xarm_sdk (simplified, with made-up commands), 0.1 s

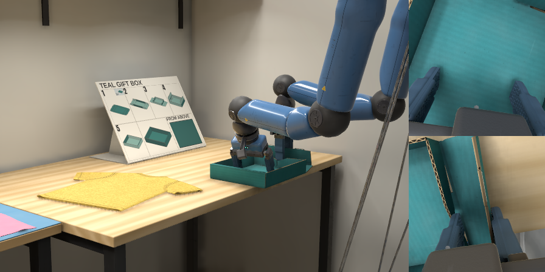R 448 -202 41, 0 -3 -100, -11 -99 3, 38. L 469 -42 20, 3 -47 -88, -100 -7 0, 93. Base. Camera -302 1498 414, 52 -84 -17, -85 -53 0
right.set_servo_cartesian([447.5, -202.1, 40.6, 178.5, -0.2, -6.4])
right.set_gripper_position(344)
left.set_servo_cartesian([469.4, -42.2, 19.8, -179.8, -28.1, -86.1])
left.set_gripper_position(841)
base.move(0.0, 0.0, 0.0)

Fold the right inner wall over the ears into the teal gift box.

right.set_servo_cartesian([449.6, -196.7, 43.3, 174.4, -0.2, -6.4])
right.set_gripper_position(338)
left.set_servo_cartesian([466.8, -41.9, 9.5, -179.6, -27.8, -86.3])
left.set_gripper_position(850)
base.move(-0.1, 0.1, 0.0)
